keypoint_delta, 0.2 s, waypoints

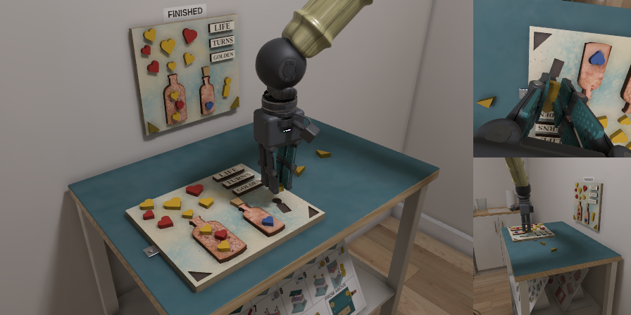R 71 410 668, 0 100 1, -89 0 -46, 17. Base. Camera 477, -1 47 88, 100 2 0

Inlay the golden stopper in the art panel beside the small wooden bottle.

R511506480493501493506501502 B500500500
